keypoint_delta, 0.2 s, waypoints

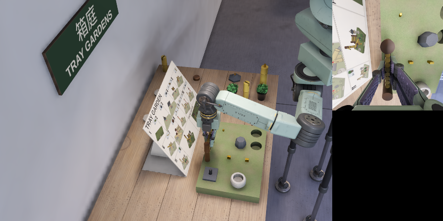R 66 1124 973, 1 100 0, 96 -1 -27, 10. Base. Camera 2091, -7 69 72, 100 10 0

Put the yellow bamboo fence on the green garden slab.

R500505500510500497491500503
